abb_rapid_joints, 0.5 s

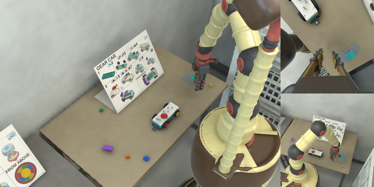R joints 36 7 41 109 3 23 -94, 371 -240 104, 0 2 -100, 82 -57 -1, 32. Torso joints 279. Base. Camera -193 903 1446, 43 -50 -75, -76 -64 -1
MoveAbsJ [35.9,7.0,41.4,109.4,2.6,22.8,-93.6], vmax, fine, tool0;
g_MoveTo 32.4;
Set_torso [279.1];
Set_base [0.0,0.0,0.0];

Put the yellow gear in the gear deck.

MoveAbsJ [48.1,15.0,39.3,99.9,1.5,26.0,-83.8], vmax, fine, tool0;
